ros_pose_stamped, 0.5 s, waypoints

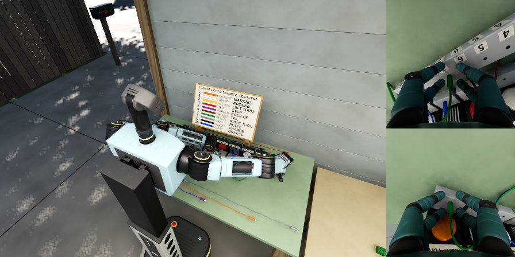R 531 -491 53, 28 16 -95, -41 91 3, 18, tips 19 -17 131, 19 17 131, -19 18 131, -19 -17 131. L 443 -120 54, 17 -6 -98, 54 84 4, 19, tips 19 18 132, 19 -18 132, -19 -18 131, -19 20 131. Base. Camera -353 -510 1154, 62 42 -66, 49 -87 -9
right_pose: {position: {x: 0.5308, y: -0.4911, z: 0.0528}, orientation: {x: -0.204, y: 0.966, z: 0.049, w: 0.154}}
right_gripper: {position: 0.0180}
right_thumb: {thumb_x: 0.0186, thumb_y: -0.0173, thumb_z: 0.1309}
right_index: {index_x: 0.0186, index_y: 0.0169, index_z: 0.1313}
right_middle: {middle_x: -0.0186, middle_y: 0.0176, middle_z: 0.1307}
right_ring: {ring_x: -0.0186, ring_y: -0.0173, ring_z: 0.1308}
left_pose: {position: {x: 0.4434, y: -0.1200, z: 0.0542}, orientation: {x: 0.283, y: 0.955, z: -0.003, w: 0.089}}
left_gripper: {position: 0.0194}
left_thumb: {thumb_x: 0.0186, thumb_y: 0.0177, thumb_z: 0.1316}
left_index: {index_x: 0.0186, index_y: -0.0179, index_z: 0.1316}
left_middle: {middle_x: -0.0186, middle_y: -0.0183, middle_z: 0.1311}
left_ring: {ring_x: -0.0186, ring_y: 0.0201, ring_z: 0.1308}
base: {forward: 0.0000, left: 0.0000, turn_left: 0.000}

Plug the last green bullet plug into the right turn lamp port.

right_pose: {position: {x: 0.5184, y: -0.4967, z: 0.1110}, orientation: {x: -0.204, y: 0.965, z: 0.049, w: 0.156}}
right_gripper: {position: 0.0183}
right_thumb: {thumb_x: 0.0186, thumb_y: -0.0174, thumb_z: 0.1309}
right_index: {index_x: 0.0186, index_y: 0.0172, index_z: 0.1313}
right_middle: {middle_x: -0.0186, middle_y: 0.0175, middle_z: 0.1307}
left_pose: {position: {x: 0.4336, y: -0.1135, z: 0.1050}, orientation: {x: 0.284, y: 0.955, z: -0.003, w: 0.090}}
left_gripper: {position: 0.0195}
left_thumb: {thumb_x: 0.0186, thumb_y: 0.0178, thumb_z: 0.1315}
left_index: {index_x: 0.0186, index_y: -0.0181, index_z: 0.1315}
left_middle: {middle_x: -0.0186, middle_y: -0.0176, middle_z: 0.1312}
left_ring: {ring_x: -0.0186, ring_y: 0.0191, ring_z: 0.1308}
base: {forward: 0.0002, left: -0.0003, turn_left: 0.000}
